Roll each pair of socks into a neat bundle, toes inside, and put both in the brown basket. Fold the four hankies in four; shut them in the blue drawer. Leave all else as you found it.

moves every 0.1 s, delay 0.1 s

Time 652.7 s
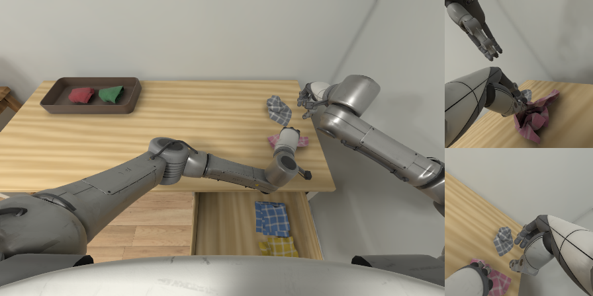C556 R570619371500599517500483599036t514525634i525577635m507577635r489577631e631597277 L563652361520584551469554422000t517457635i526444636m506446637r489448632e457606313 E500556

L485484499495504502500t502482494
L487488499496503502500t502483494
L490492499497502502500t502483494
L494495499498501501500t502483494
Lt502483494
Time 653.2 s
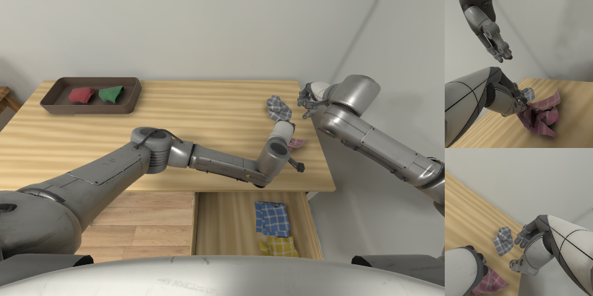C556 R570619371500599517500483599036t514525634i525577635m507577635r489577631e631597277 L557646361519588543463547420000t517457635i527444636m506446637r489448632e449603318 E500556

Lt502483494
Lt502483494
Lt502483494
Lt502483494
Lt502483494
Lt502483494
L499498499t502483494
L495494499t502483494
L489490500499500500500t502483494e491493506
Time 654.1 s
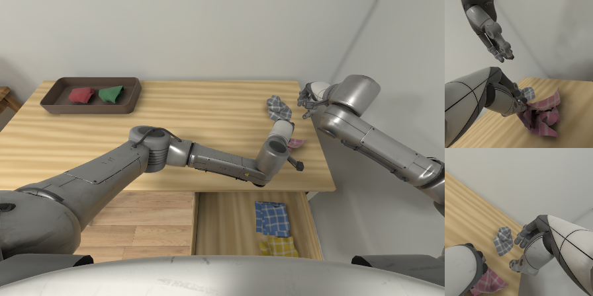C556 R570619371500599517500483599036t514525634i525577635m507577635r489577631e631597277 L557646361519588543463547420000t517457635i527444636m506446637r489448632e449602318 E500556

L483485501498499501500t502483494e486490508
L478481501497499501500t502483494e482489509
L475480502496499501500t502483494e479489508
L475480502496499501500t502483494e479488508
L474481502497498502500t502483494e479488507
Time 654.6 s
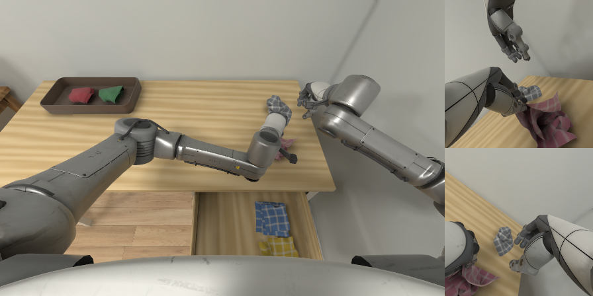C556 R570619371500599517500483599036t514525634i525577635m507577635r489577631e631598276 L546637361517591538464542417000t517457635i527444636m506446637r489448632e438597322 E500556

L473483502497498502500t502483494e479488506
L473485502496499502500t502483494e477488505
L472486503496499501500t502483494e477489504
L471488503497498501500t502483494e477490502
L470490503497497502500t502483494e477491501
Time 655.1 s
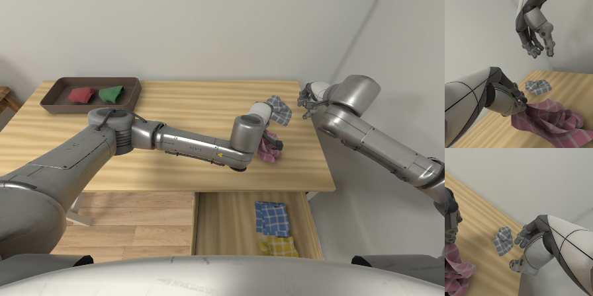C556 R570619371500599517500483599036t514525634i525577635m507577635r489577631e631597276 L532629363514593533465536413000t517457635i527444636m506446637r489448632e425591324 E500556

L470491504497497501500t502483494e478491500
L470492504498496501500t502483494e477491499
L470493505498496501500t502483494
L470493505498496501500t502483494
L469494505498497501500t502483494
